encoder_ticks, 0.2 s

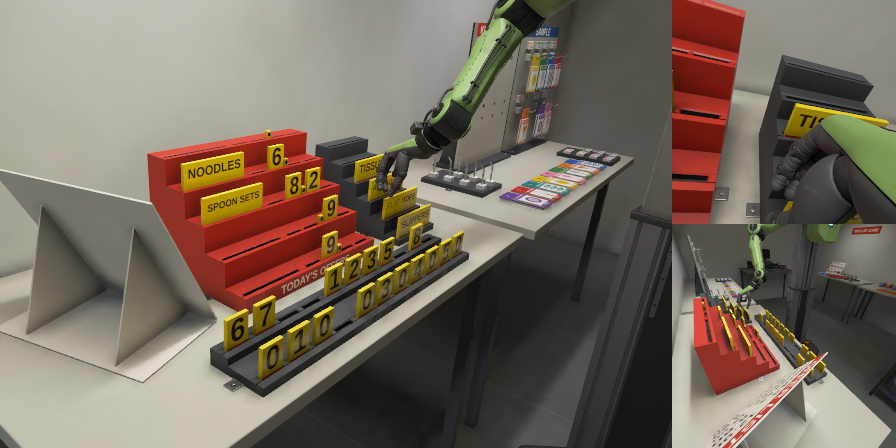R joints -49 55 89 -54 150, 143 -601 139, 25 -11 -96, -29 -96 4, 18, tips 15 30 125, 24 63 125, 6 64 125, -10 40 66. Torso joints 933. Base. Camera 1126 164 526, -68 -64 -36, -70 71 7
1490,2670,3062,1435,3760,18,15,30,125,24,63,125,6,64,125,-10,40,66,933,0,0,2048

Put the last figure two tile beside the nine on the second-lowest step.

1491,2669,3064,1432,3758,18,15,30,125,24,63,125,7,64,126,-10,40,65,933,1,0,2115
